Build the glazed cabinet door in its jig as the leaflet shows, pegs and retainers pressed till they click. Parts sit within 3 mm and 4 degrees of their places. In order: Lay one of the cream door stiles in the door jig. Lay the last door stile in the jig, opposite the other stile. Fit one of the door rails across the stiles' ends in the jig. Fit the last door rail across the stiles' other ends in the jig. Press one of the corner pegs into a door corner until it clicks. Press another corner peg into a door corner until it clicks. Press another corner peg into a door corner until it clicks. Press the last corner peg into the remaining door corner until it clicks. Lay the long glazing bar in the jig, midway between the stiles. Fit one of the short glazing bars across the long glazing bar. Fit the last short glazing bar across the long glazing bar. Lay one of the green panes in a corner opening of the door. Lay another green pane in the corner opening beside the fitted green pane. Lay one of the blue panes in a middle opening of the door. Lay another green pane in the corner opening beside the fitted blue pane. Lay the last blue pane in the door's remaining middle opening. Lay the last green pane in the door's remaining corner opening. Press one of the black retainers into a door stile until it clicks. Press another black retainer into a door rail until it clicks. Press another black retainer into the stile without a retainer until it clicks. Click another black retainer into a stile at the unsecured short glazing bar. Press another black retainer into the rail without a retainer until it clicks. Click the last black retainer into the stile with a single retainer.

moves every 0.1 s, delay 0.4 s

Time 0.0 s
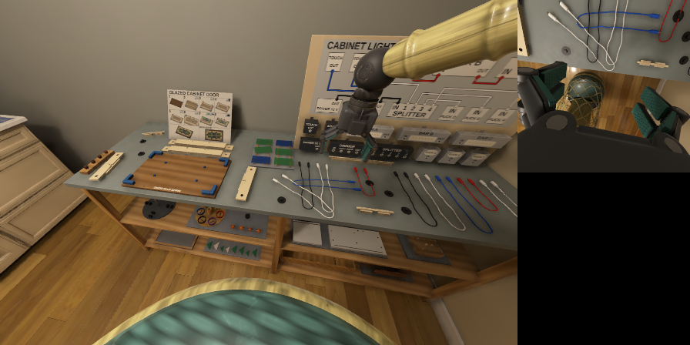C543 R561582361499600501595501469112e611472264

hold
B500500502
B501500509
B501500518
B501500526
R498500501 B502500534
B503500542
B503500550
B503500557
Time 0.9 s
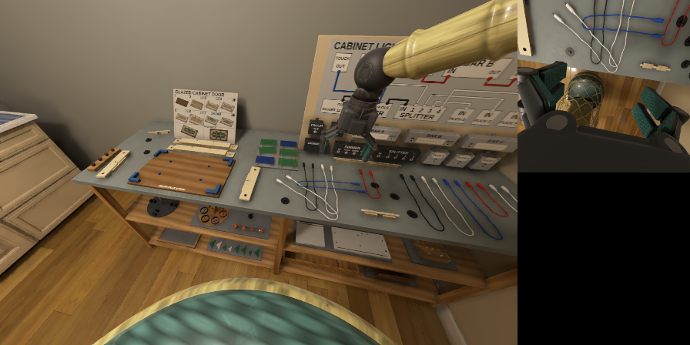C543 R561582361499600501595501469112e611472264

R498500500 B504500563
B504500569
R499500501 B504500573
B505500577
B505500580
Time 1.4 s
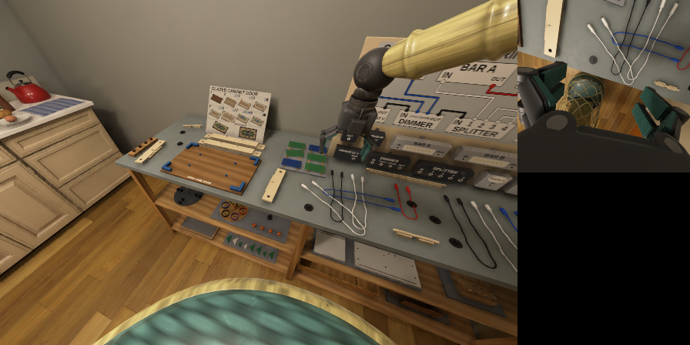C543 R561581361499600501595501469112e610472265

B505500581
B505500582
B505500582
B505500583
R499500500 B505500580
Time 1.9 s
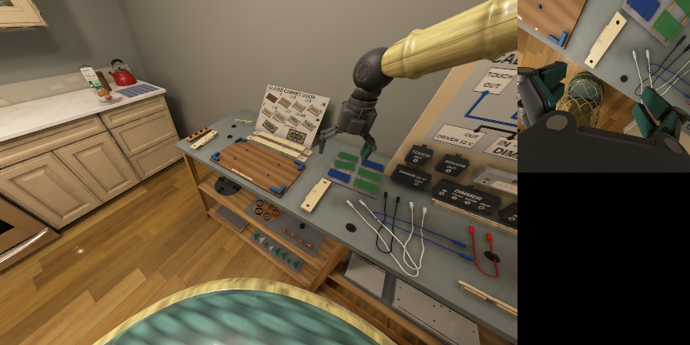C543 R560582361499600501595501469112e610472265

B505500576
B505500573
B505500569
B504500563
B504500558
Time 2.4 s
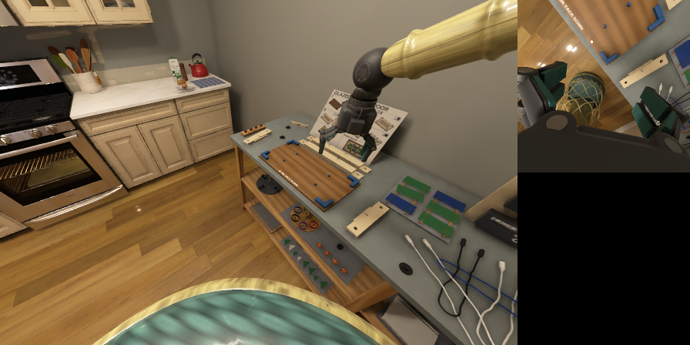C543 R560582361499600500595501469112e612472261

R500499499 B503500551
B503500542
B502500534
R501500499 B502500527
B501500518
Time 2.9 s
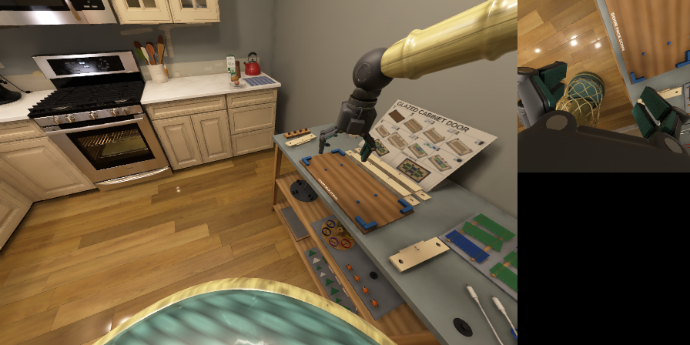C543 R560582361500600500595501469112e610472264

R501500499 B501500509
hold
hold
hold
hold
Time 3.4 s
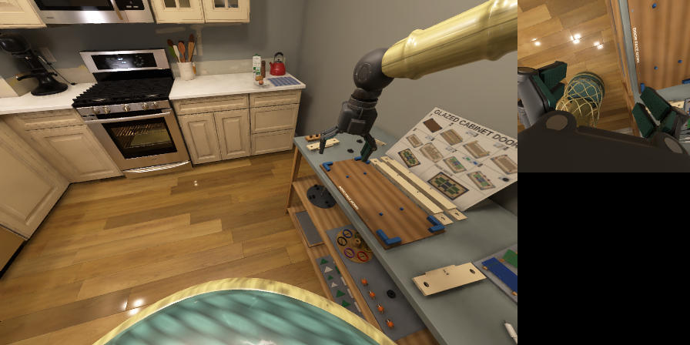C543 R561582361500600501595501469112e611472264

R507502502500500500460
R517504505500500500460
R531508508500503500460
R541511511500506500470e517511500
R549513513500514500500e516511501
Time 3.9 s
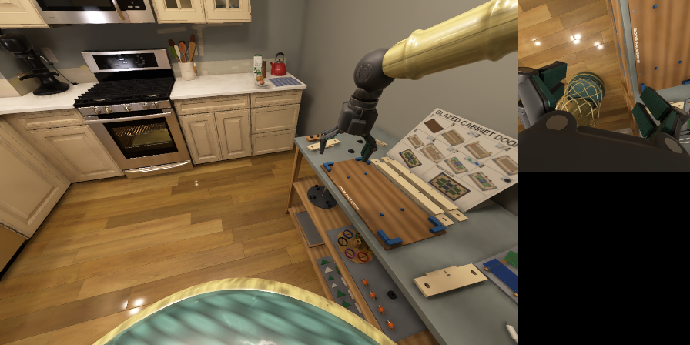C543 R562582362499600501595501469108e612472264

R553514515500523500500e509507502
R549513514500529499500e502503504
R544511513500531499500
R542510513501532499500
R542510512501533499500e494500509
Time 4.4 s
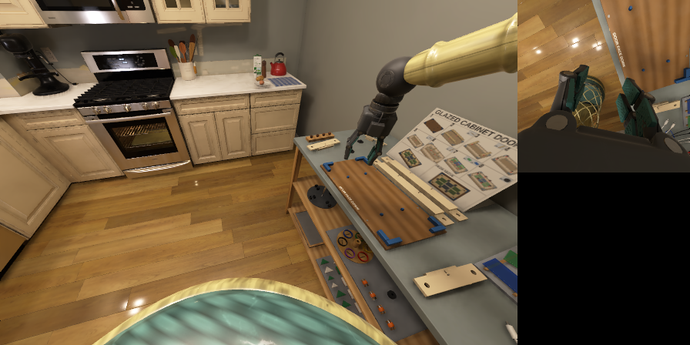C543 R585588368499600500586501450059e618477265

R543510511500533499500e495502511
R543511512500533499500e495504513
R542511512500533499500e495505515
R542511512500532499500e495506516
R542510512500532499500e496507517
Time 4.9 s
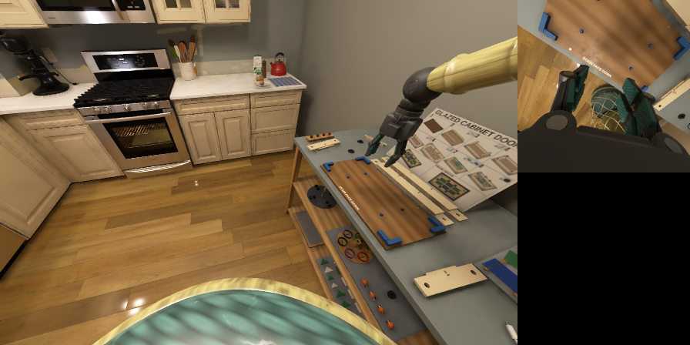C543 R609594375499600500543501410059e617479269

R542511512500532499500e497509518
R542511512501532499500e498511518
R541511512501532499500e498513519
R541511512500532499500e499514521
R541513511500532499500e500516522
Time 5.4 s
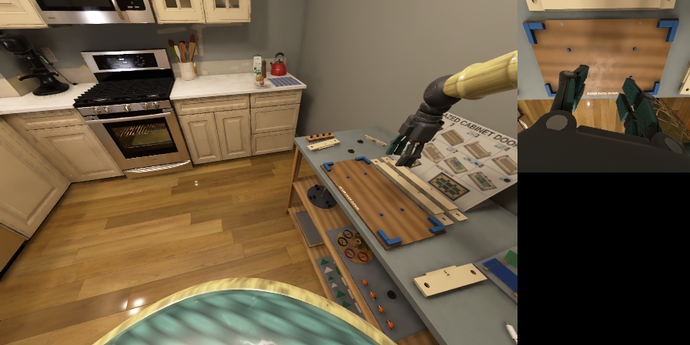C543 R632600381499600500482500402059e616483278

R540518511500533499500e501519523
R537524510500532499500e502523524
R533532510501532499500e503526525
R529539509501530499500e504529526
R523545507500524499500e505531524
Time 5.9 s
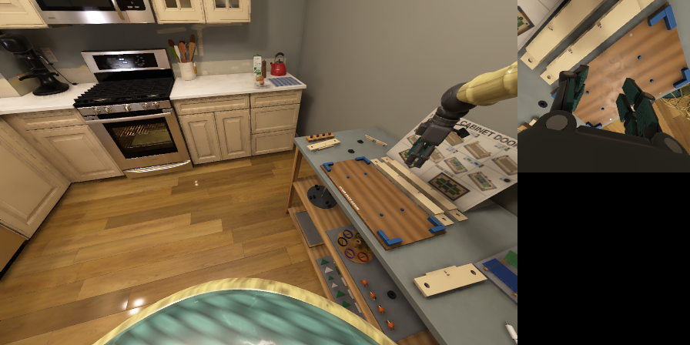C543 R655608388500600500429499430059e616492290

R516546505500517499500
R509540502501509499500
R504530500501504499500
R500519499
R499512500
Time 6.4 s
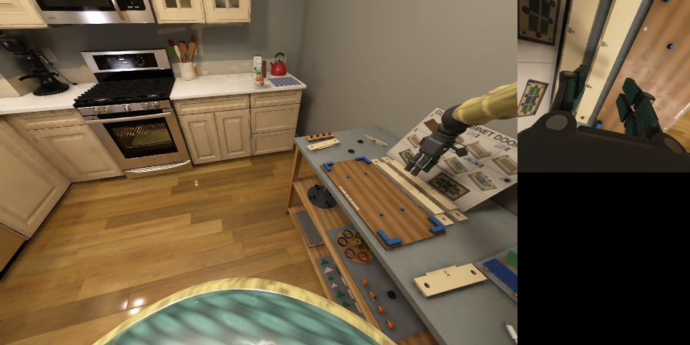C543 R669627392500600499405499470059e618505301

R499505500
R499502500
hold
hold
hold
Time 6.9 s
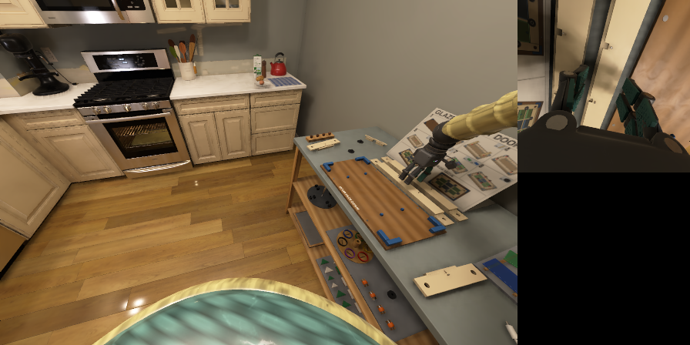C543 R671639392500600500403500476059e620513306

R499507498
R498514497500499500500
R498518498
R499517500
R499513500
R499509499e506505499
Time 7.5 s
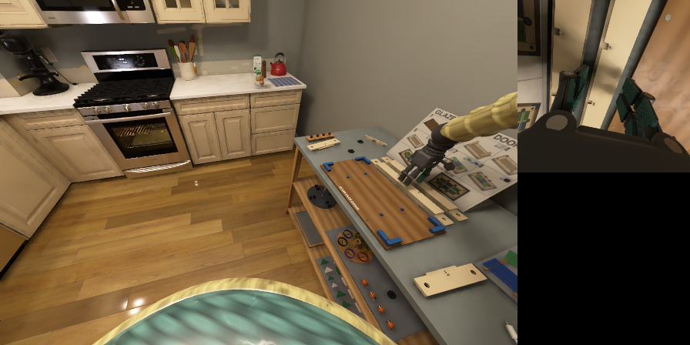C543 R670643392500600500403500475059e620515307

Re505503498
R500501500
hold
R499499501501500500481
hold
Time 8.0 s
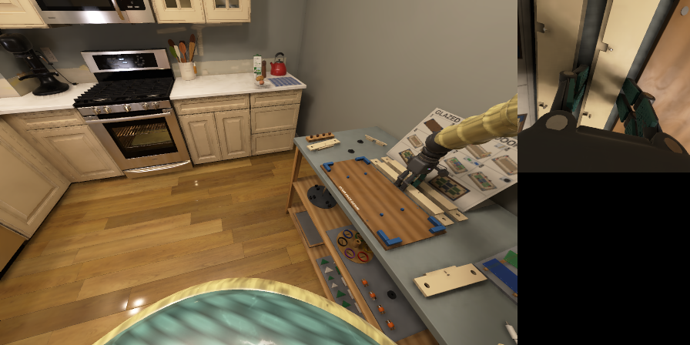C543 R670649391500600500403500475059e622519308

hold
hold
hold
hold
R499491500
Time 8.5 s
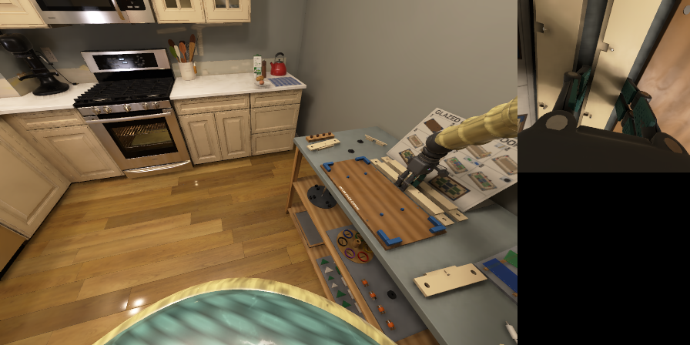C543 R670649391500600501403500475051e622518308

R498482499
R493470498500499500500
R487463496500496500500
R479468495499485500500
R475479494499474500500
R477490494499469501500e506487484
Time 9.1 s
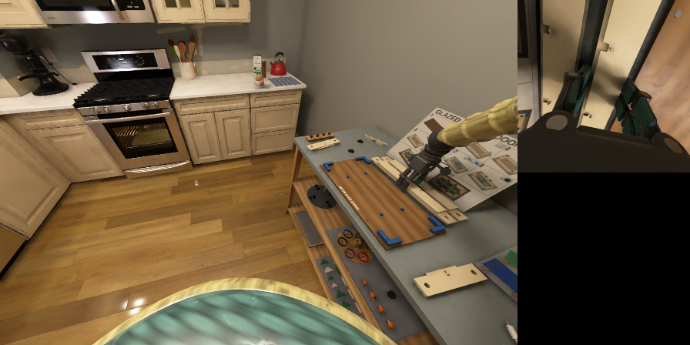C543 R669643391500600501403500474051e620513306

R480494495499468501500e511492484
R482496495500467501500
R482496496500467501500
R481496495500467501500
R482497495500467500500e511498488
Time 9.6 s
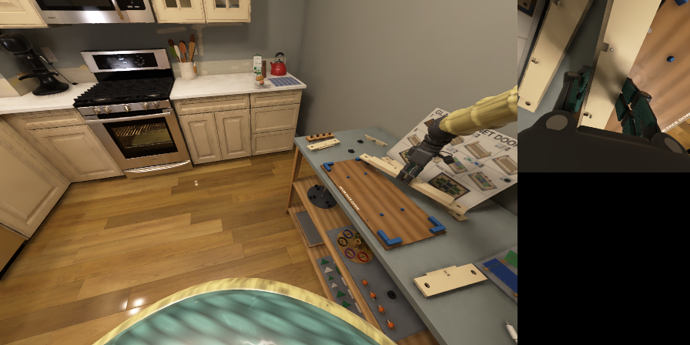C543 R659633388500600500421500438051e619504300

R483499495500468500500e512500488
R482499496500468501500e512501489
R482498496500468501500e512502489
R482498495500468501500e511502490
R482499495500467500500e511503491
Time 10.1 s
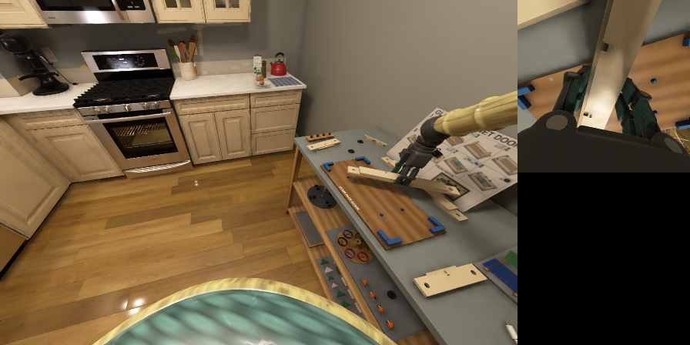C543 R648632386500600500479500402051e626502291

R481499496500467500500e511503491
R481499496500468501500e511504492
R482499495500468501500e511505492
R483499495500467500500e510506493
R484499496500467500500e511507493
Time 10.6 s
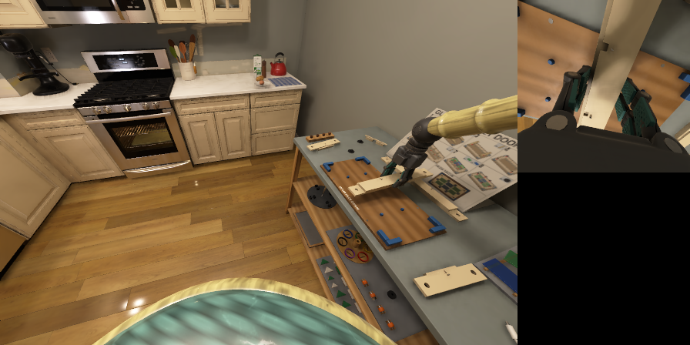C543 R638632383500600500541500409051e631503286

R493499499500467501500e514511494
R505499502500468501500e517515494
R514500504500468500500e518518493
R517501505500467500500e518520494
R519502506500467500500e517521495
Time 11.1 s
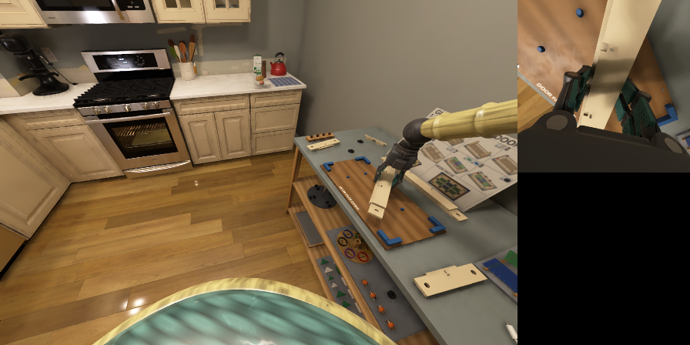C543 R631631381500600500587500451051e638507282

R520505506500469500500
R520512505500477500500
R517518505501485500500
R510517503501493500500
R503511501
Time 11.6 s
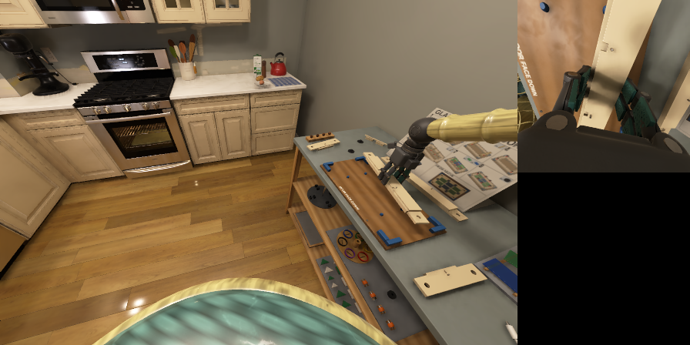C543 R639632384499600499600501505051e646515279

hold
hold
hold
hold
R500500500500499500500
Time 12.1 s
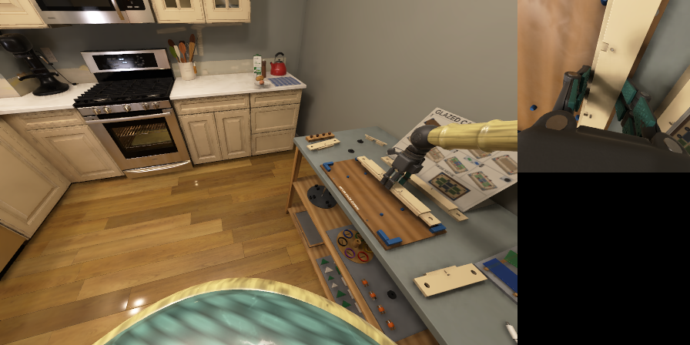C543 R646640386499600500597501525051e649523281

R500501499
R500503499
R500504499
R500504500
R499504500
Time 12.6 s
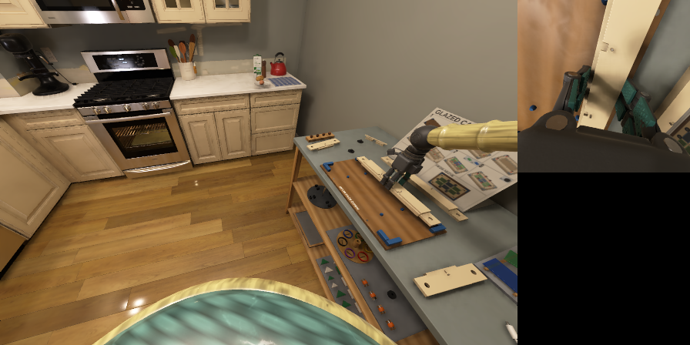C543 R646641385499600500597501525051e649523281

R499504500
R499504500
R500503500
R500504499e503505500
R499504499
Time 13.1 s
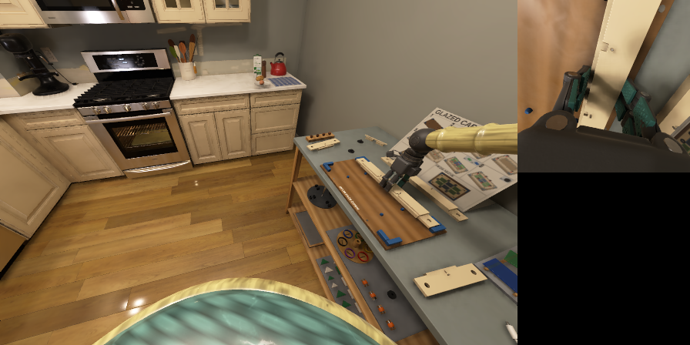C543 R646644385499600500597501525051e649525282

R499502500
hold
hold
R499499500500500500500
hold
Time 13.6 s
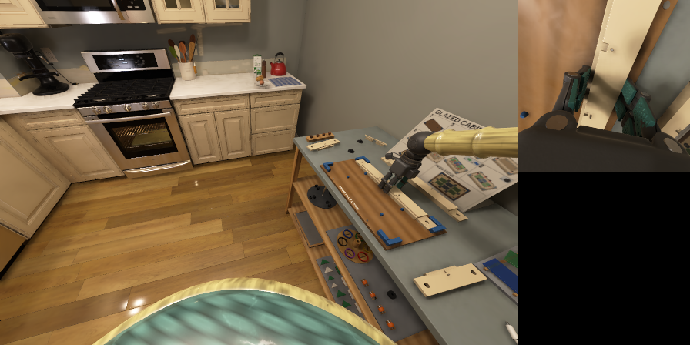C543 R646646385499600500597500525051e650526282

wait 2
R499500500500500500510
R499500500500500500507
hold
R500499500
R500496500
R499490500
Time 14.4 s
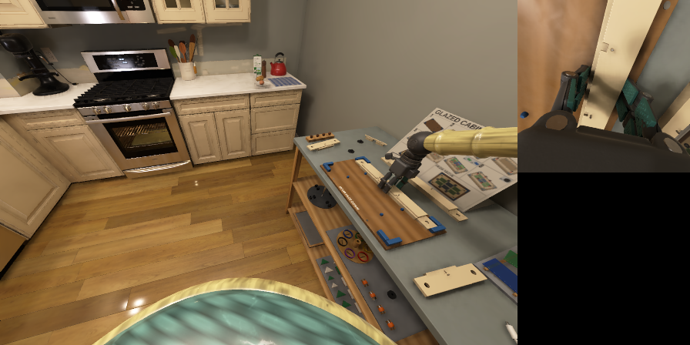C543 R646646385499600500597500525059e650526282

R502482500
R510473502
R522470506
R536478510e505506497
R546487513e506514502
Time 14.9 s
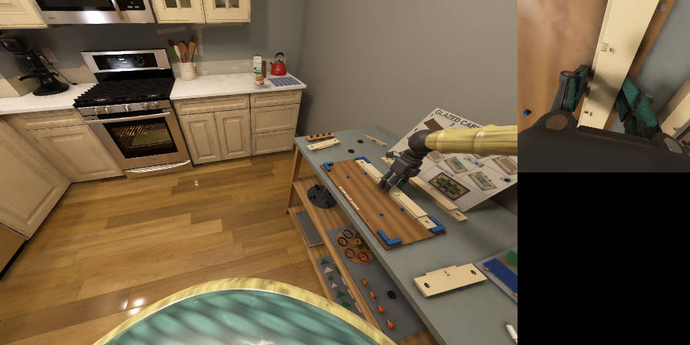C543 R646642385499600500597500525059e650524281

R550495514e505519507
R550500514500500499500e503521511
R548504513
R543508512
R533512509
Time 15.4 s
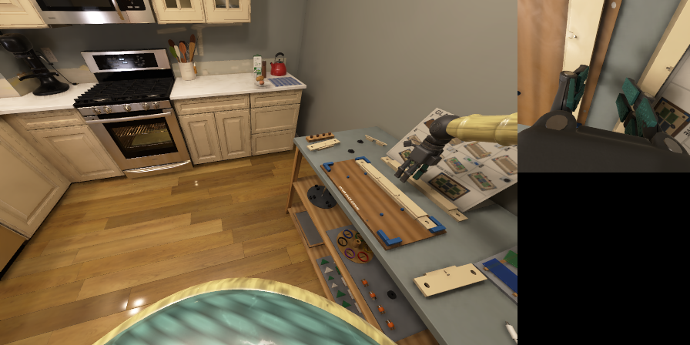C543 R666632391499600500597501525059e652528280

R521514506
R510512503
R503508502
hold
hold
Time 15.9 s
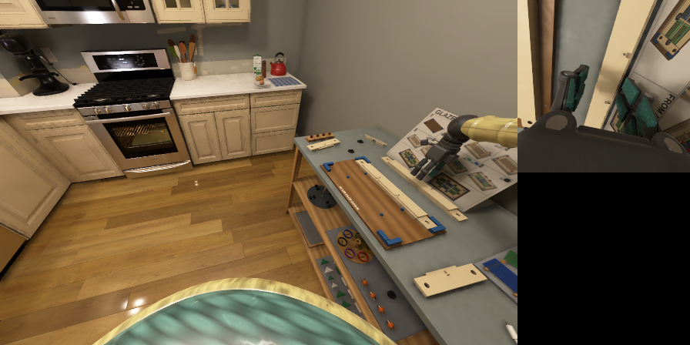C543 R687637396499600500597501525059e652540288

hold
hold
hold
hold
R499499499
hold
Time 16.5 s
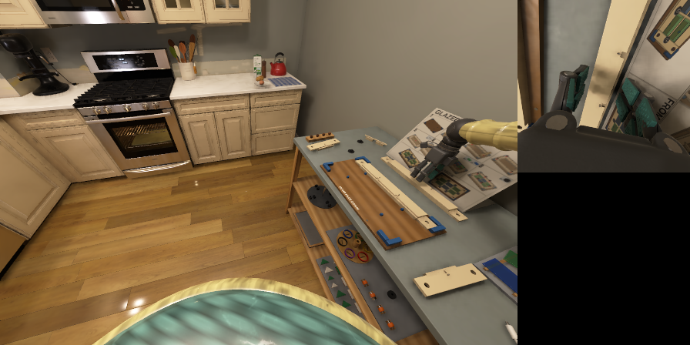C543 R688639396500600500597500525059e652541289

R499499500
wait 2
Re496495502
Re490488507
Re486485512
Re483483512
Re483485513
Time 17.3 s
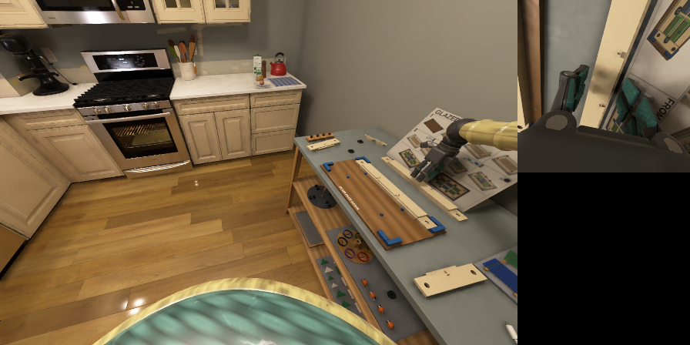C543 R688639396500600500597500525059e652541289

R500499499e482485513
Re481486514
Re481488515
R499498500e480489515
R500498500e483492512
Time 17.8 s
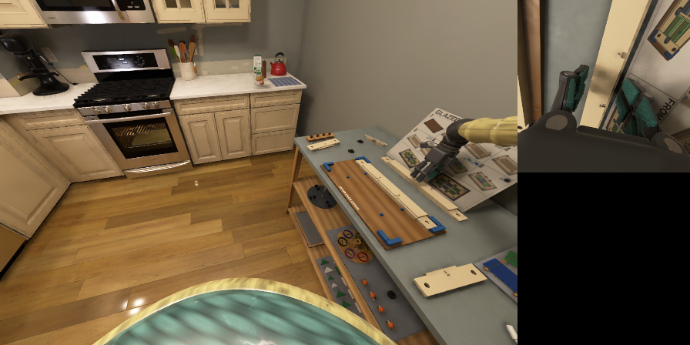C543 R688639397500600500597500525059e643532296

hold
hold
hold
hold
hold
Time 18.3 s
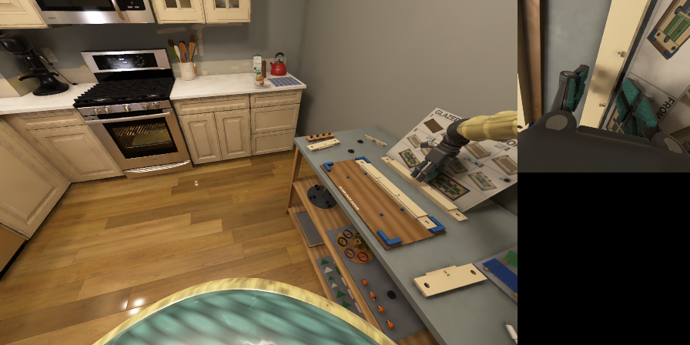C543 R688639396500600500597500525059e635528302

hold
hold
hold
R499507499
R499514499
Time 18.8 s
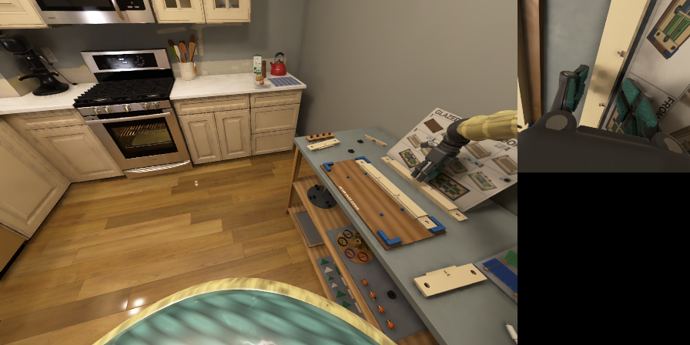C543 R688639396500600500597500525059e635528302

R500518499501501500500
R500516500
R499512499500500500500
R499508500
R499504500
hold
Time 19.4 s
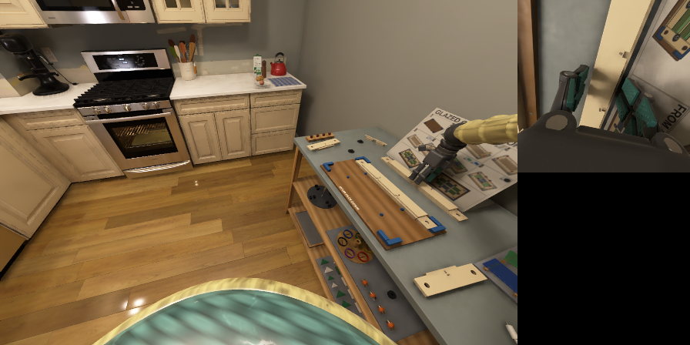C543 R688645396500600501597500524059e636531303

hold
R499499500500500500481
hold
hold
hold
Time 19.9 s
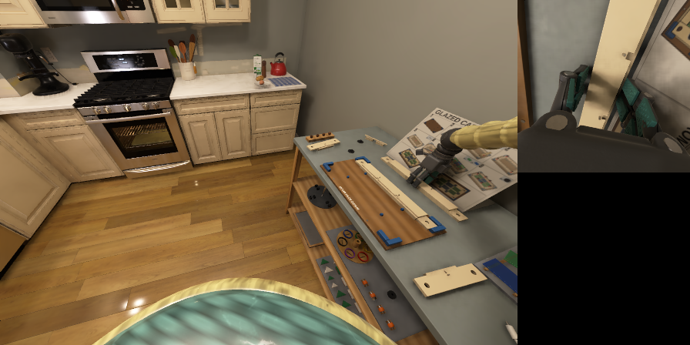C543 R688648396500600501597500525059e636533304

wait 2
R500492500
R499482500
R494468498
R485459496
R468461492
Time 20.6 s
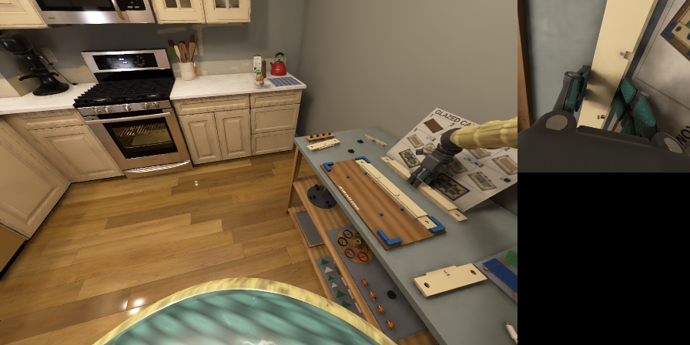C543 R688648396500600501597500525051e636533304

R452470488
R443482485
R440490485
R439496484
R439498484
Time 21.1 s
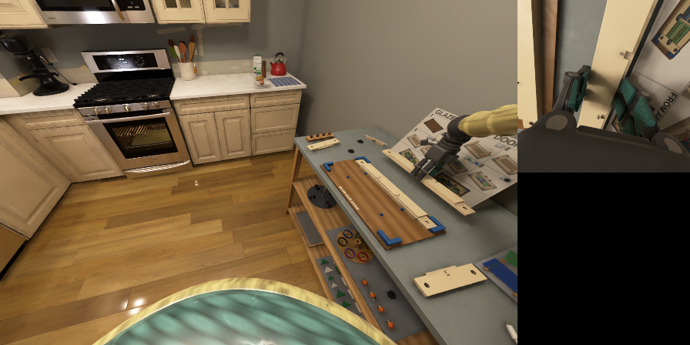C543 R681633394500600501597500525051e632519299

R438499484
R438499484
R438500485
R440502485500500500500
R444508486
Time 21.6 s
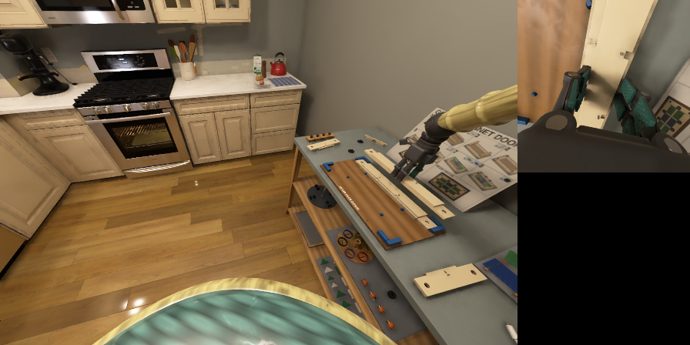C543 R646628385500600501597499525051e615495294

R449513487
R463517491
R477519494
R489516497
R496511499
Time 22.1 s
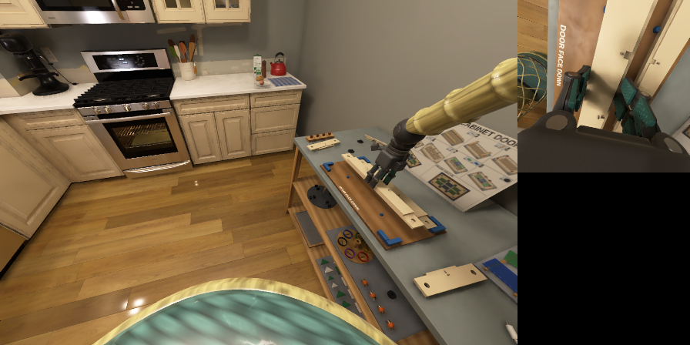C543 R614631377501600501597499525051e598485296

R499505500
hold
hold
hold
hold
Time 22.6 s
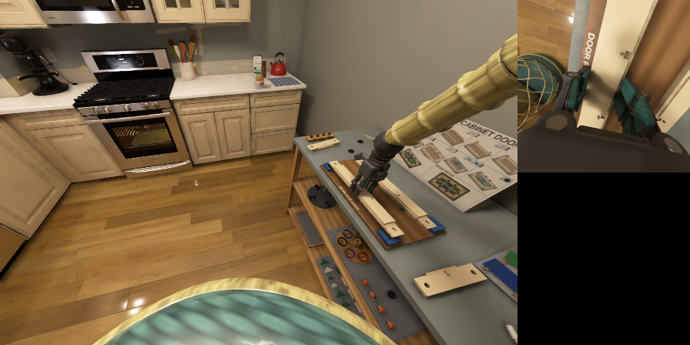C543 R605639375500600501597500525051e595488300

R499499501499500500500
R498501502
R499503501
R499504500
R500504500
R500504500
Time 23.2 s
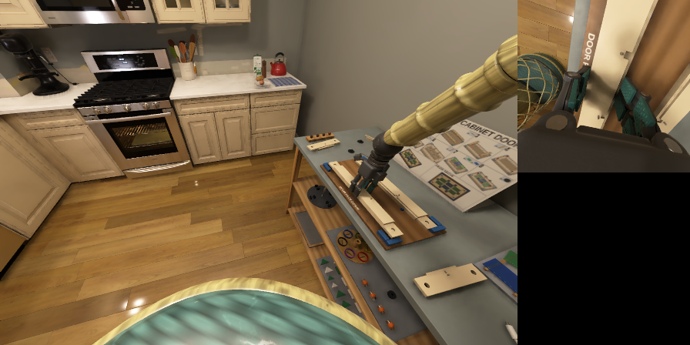C543 R605640375500600500597500525051e595488300

R500504500
R499504499
R499504499
R500504500
R500504500
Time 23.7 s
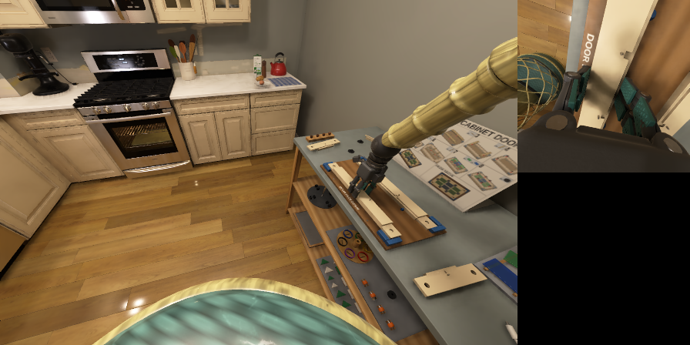C543 R605642376500600500597500525051e595489302

R500503500
hold
hold
R499501500500500500510
R499501500500500500507
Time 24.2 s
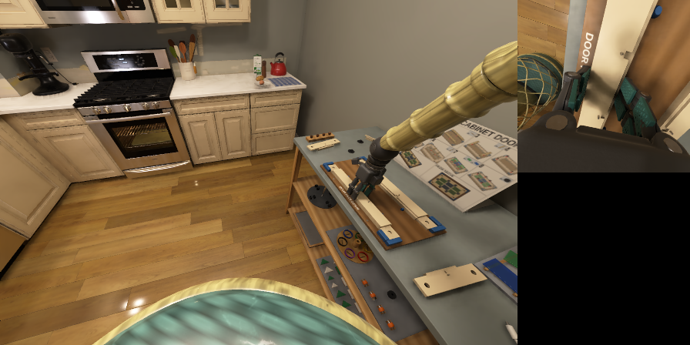C543 R605645376500600501597500525051e596491303

hold
hold
hold
hold
R500495499
R500488500
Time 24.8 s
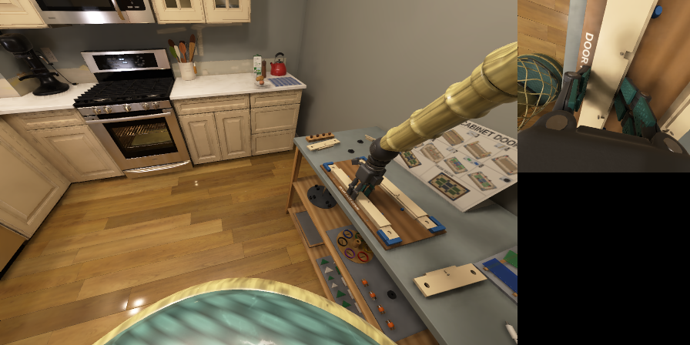C543 R605645376500600501597500525056e596491303

R502479495
R506471487500499500500e505481476
R512470474500494500500e513478467
R520477460500486500500e523479459
R524486452499479500500e531484455
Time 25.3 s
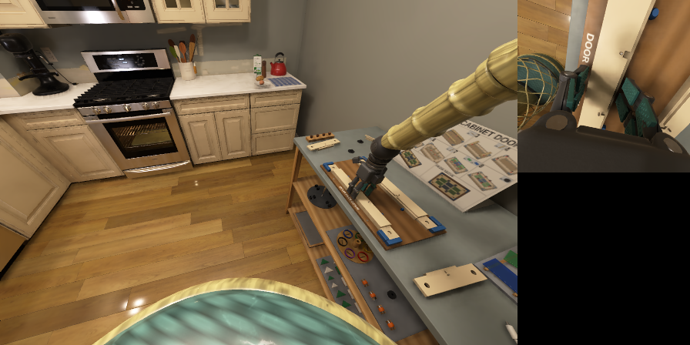C543 R605642375500600501597500525059e595490302

R525493450499472500500e536490455
R524497452499469500507e537495455
R524499452499468500500e538498454
R523500452499468500500
R524500451499468500500
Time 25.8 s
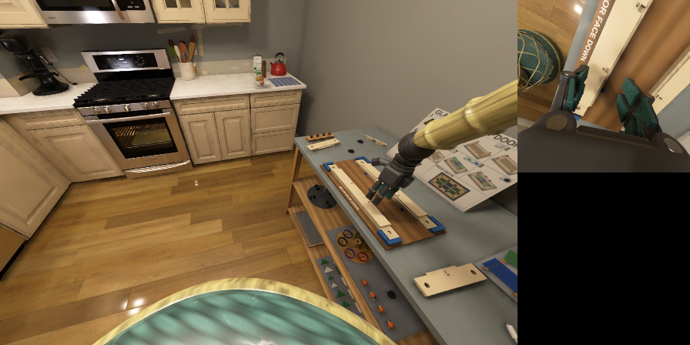C543 R616630354500600501585500553059e608478279

R523500451499467500500
R523500451500467500500
R524501452500468500500
R524502452499468499500
R524504452499471499500
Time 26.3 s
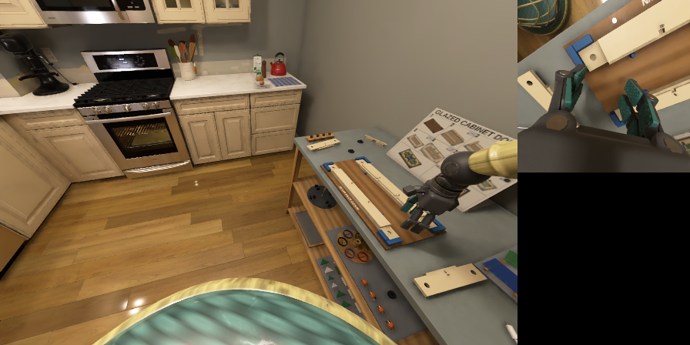C543 R627630330500600501545500589066e625478257

R522508454499478499500e519515448
R519512461499485500500e511510467
R514516473499492500500e499498495
R508515485e494494511
R503512493
